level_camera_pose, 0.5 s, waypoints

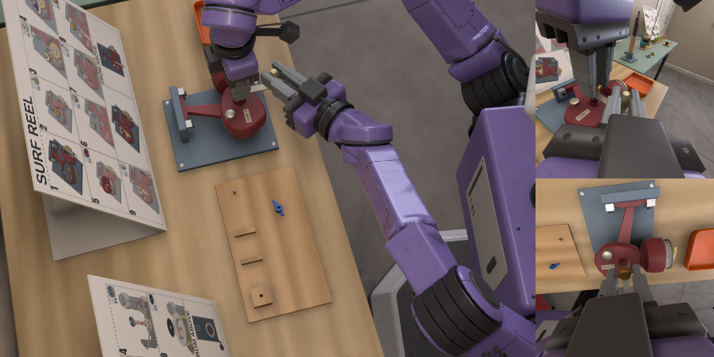R -79 1203 729, 0 100 0, -33 0 95, 26. L -20 1199 744, -69 17 70, 71 0 70, 17. Base. Camera 1321, -2 91 42, 100 3 0
R480801432500600500467500595026 L495800436431517570571500570017 B500500500

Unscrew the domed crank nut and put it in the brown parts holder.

R480801432500600500470500595000 L495800436431517570571500570000
